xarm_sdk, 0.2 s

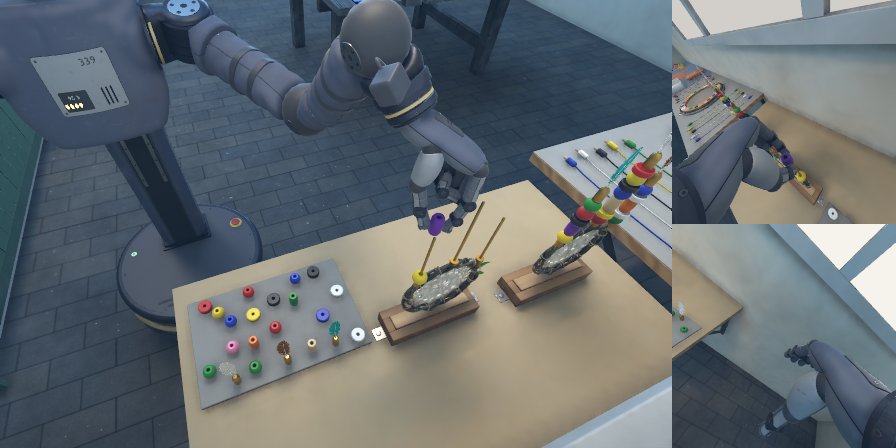R 540 -220 1035, 0 0 -100, 100 0 0, 96, tips 15 -12 123, 21 106 124, 4 106 125, -13 107 122, -28 104 102. L 707 416 1028, 27 -18 -94, -54 -84 0, 6, tips 15 -31 124, 16 -59 126, 7 -45 63, -10 -43 56, -22 -41 51. Base. Camera 907 179 1362, -57 27 -77, 41 91 2
right.set_servo_cartesian([540.0, -219.7, 1034.7, -180.0, 0.0, 90.0])
right.set_gripper_position(850)
right.move_thumb(14.9, -12.1, 123.1)
right.move_index(21.1, 105.7, 124.2)
right.move_middle(4.0, 106.3, 125.3)
right.move_ring(-12.5, 106.7, 121.6)
right.move_little(-28.2, 104.4, 102.2)
left.set_servo_cartesian([706.8, 416.2, 1027.8, 179.7, -19.1, -32.6])
left.set_gripper_position(54)
left.move_thumb(15.4, -31.2, 124.3)
left.move_index(15.6, -59.2, 125.6)
left.move_middle(6.8, -45.4, 63.2)
left.move_ring(-10.1, -43.2, 55.8)
left.move_little(-22.0, -41.5, 50.6)
base.move(0.0, 0.0, 0.0)

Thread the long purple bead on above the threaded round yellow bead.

right.set_servo_cartesian([539.9, -219.9, 1034.7, -180.0, 0.0, 90.0])
right.move_thumb(14.9, -12.0, 123.1)
left.set_servo_cartesian([711.1, 416.3, 1022.5, 179.9, -19.1, -32.6])
left.set_gripper_position(0)
left.move_thumb(16.3, -40.5, 121.8)
left.move_index(17.0, -50.4, 122.8)
left.move_middle(6.7, -45.4, 63.1)
left.move_ring(-10.3, -43.5, 55.7)
left.move_little(-21.4, -41.0, 50.9)
base.move(-0.1, 0.0, 0.0)
